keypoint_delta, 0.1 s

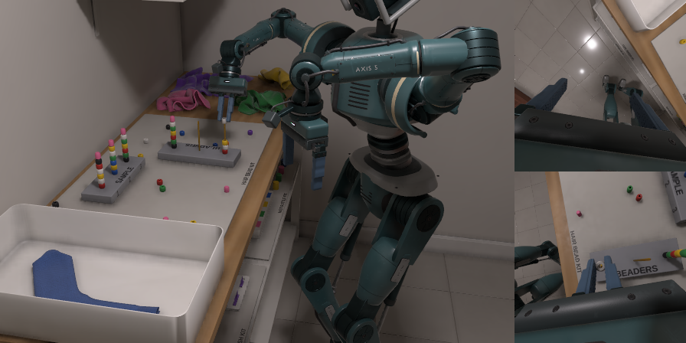R -95 646 1616, -11 87 -49, -98 -1 20, 16. L 95 528 1034, 0 100 0, -41 0 91, 110. Base. Camera 805, 0 46 89, 100 -1 0

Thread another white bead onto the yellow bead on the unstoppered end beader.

R500508500491500502509500498 L500500500 B500500500
